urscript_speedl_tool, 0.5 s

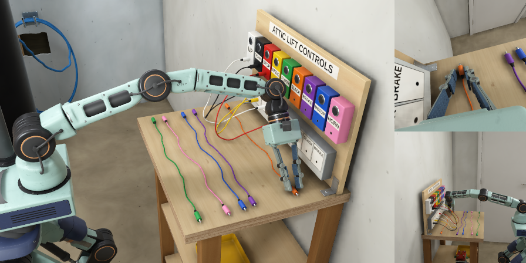R 281 798 928, 20 79 -58, -94 0 -33, 25. Base. Camera 823, 0 55 83, 100 0 0

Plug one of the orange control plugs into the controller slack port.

speedl(in_tool([-0.003, 0.000, 0.003, -0.01, 0.00, 0.01]), a=5)
rq_move(228)
set_base([0.000, 0.000, 0.000])
